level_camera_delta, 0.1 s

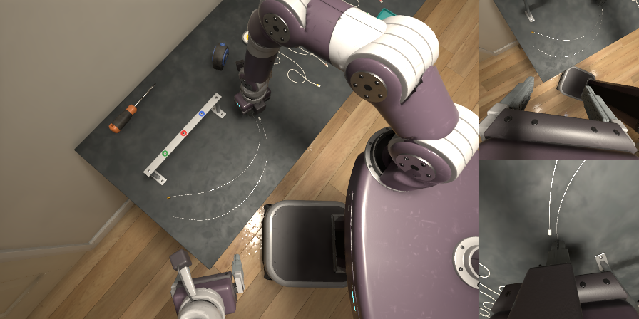R 47 887 369, 0 100 0, -83 0 -55, 1. L -46 635 -73, 3 94 35, 98 -10 19, 94. Camera 1719, 1 97 23, 100 -1 0

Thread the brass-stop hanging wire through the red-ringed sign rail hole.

R500488500500500500504 L500500500500500500500
